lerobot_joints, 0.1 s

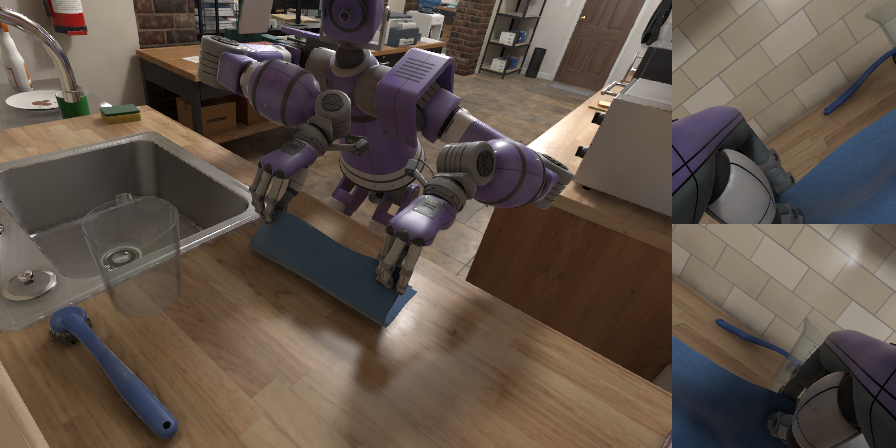R joints 131 -7 -95 98 -140 95 -78, 514 183 88, 39 3 -92, 92 5 39, 0, tips 20 47 121, 21 61 127, 4 54 125, -12 49 122. L joints 2 73 42 123 57 -54 29, 501 417 87, 39 3 -92, -92 -5 -39, 0, tips 15 -33 124, 21 -48 125, 8 -49 124, -13 -49 123. Torso joints 360. Camera 912 606 472, -67 -48 -56, -64 76 11
{"right_j1.pos": 130.5, "right_j2.pos": -6.6, "right_j3.pos": -95.2, "right_j4.pos": 97.6, "right_j5.pos": -140.5, "right_j6.pos": 94.7, "right_j7.pos": -78.1, "right_grip.pos": 0, "right_thumb_x.pos": 20.1, "right_thumb_y.pos": 46.9, "right_thumb_z.pos": 121.0, "right_index_x.pos": 20.9, "right_index_y.pos": 61.0, "right_index_z.pos": 126.6, "right_middle_x.pos": 4.0, "right_middle_y.pos": 53.5, "right_middle_z.pos": 124.9, "right_ring_x.pos": -12.4, "right_ring_y.pos": 49.4, "right_ring_z.pos": 121.8, "left_j1.pos": 2.4, "left_j2.pos": 73.4, "left_j3.pos": 42.2, "left_j4.pos": 122.5, "left_j5.pos": 57.0, "left_j6.pos": -53.8, "left_j7.pos": 29.5, "left_grip.pos": 0, "left_thumb_x.pos": 15.3, "left_thumb_y.pos": -33.2, "left_thumb_z.pos": 124.5, "left_index_x.pos": 21.5, "left_index_y.pos": -48.3, "left_index_z.pos": 124.8, "left_middle_x.pos": 7.7, "left_middle_y.pos": -48.8, "left_middle_z.pos": 124.4, "left_ring_x.pos": -12.9, "left_ring_y.pos": -49.2, "left_ring_z.pos": 123.1, "t1.pos": 360.4}

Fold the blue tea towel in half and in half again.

{"right_j1.pos": 130.5, "right_j2.pos": -7.7, "right_j3.pos": -97.5, "right_j4.pos": 102.0, "right_j5.pos": -143.5, "right_j6.pos": 98.5, "right_j7.pos": -73.4, "right_grip.pos": 0, "right_thumb_x.pos": 20.0, "right_thumb_y.pos": 72.6, "right_thumb_z.pos": 106.3, "right_index_x.pos": 19.9, "right_index_y.pos": 35.1, "right_index_z.pos": 114.7, "right_middle_x.pos": 5.0, "right_middle_y.pos": 43.6, "right_middle_z.pos": 119.3, "right_ring_x.pos": -12.4, "right_ring_y.pos": 49.3, "right_ring_z.pos": 121.8, "left_j1.pos": 0.8, "left_j2.pos": 65.5, "left_j3.pos": 45.1, "left_j4.pos": 126.9, "left_j5.pos": 54.1, "left_j6.pos": -53.3, "left_j7.pos": 26.4, "left_grip.pos": 0, "left_thumb_x.pos": 19.7, "left_thumb_y.pos": -72.1, "left_thumb_z.pos": 105.2, "left_index_x.pos": 18.5, "left_index_y.pos": -28.4, "left_index_z.pos": 114.4, "left_middle_x.pos": 5.3, "left_middle_y.pos": -39.4, "left_middle_z.pos": 118.9, "left_ring_x.pos": -12.3, "left_ring_y.pos": -46.6, "left_ring_z.pos": 121.8, "t1.pos": 360.3}
